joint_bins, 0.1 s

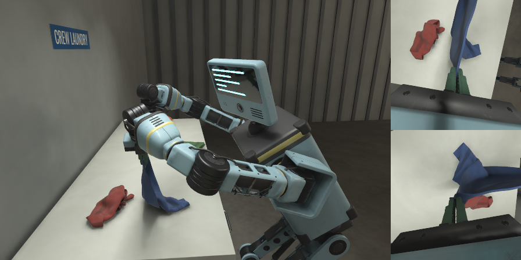R joints 147 17 -85 61 105 -111 -129, 586 -128 1108, 1 0 -100, 5 100 0, 5. L joints 142 24 -83 69 117 -93 -38, 587 87 1091, 1 -39 -92, -100 -1 0, 4. Torso joints 327. Base. Camera 433 1007 1489, -4 -95 -29, -100 5 -2

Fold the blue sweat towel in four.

128 128 128 129 128 128 127 10 129 127 128 126 127 125 127 13 128 128 128 128
